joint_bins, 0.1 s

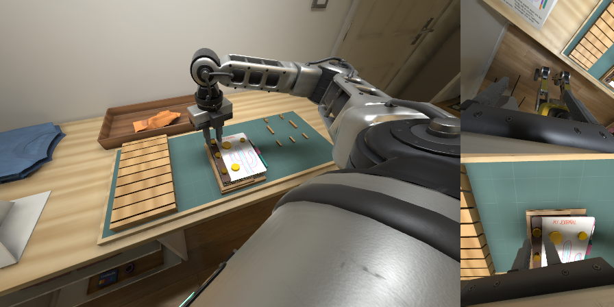R joints 75 59 -71 114 -95 98 63, 402 -250 97, 0 0 -100, -16 -99 0, 26. L joints 157 56 -115 111 135 -108 54, 298 248 363, 0 0 -100, 0 -100 0, 110. Torso joints 352. Base. Head -41 48. Camera 100 -52 424, 51 -45 -74, -66 -75 0

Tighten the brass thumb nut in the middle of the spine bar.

127 129 128 132 128 128 87 60 128 128 128 128 128 128 128 255 128 128 128 128 128 128
